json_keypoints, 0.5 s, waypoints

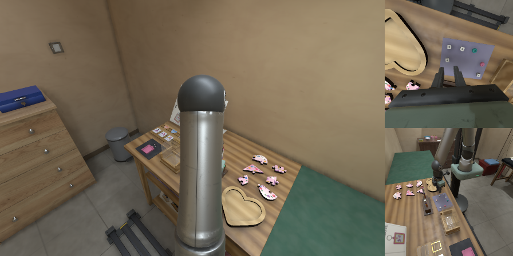R 252 -354 84, 1 0 -100, 94 33 0, 24. Base. Camera -11 85 759, 52 -61 -60, -76 -65 0
{"arm": {"points": [251.7, -354.3, 203.6, 231.8, -361.7, 83.5, 272.9, -347.3, 83.7]}, "base": [0.0, 0.0, 0.000]}

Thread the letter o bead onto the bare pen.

{"arm": {"points": [246.7, -350.3, 156.6, 226.5, -357.5, 36.5, 267.4, -342.9, 36.6]}}
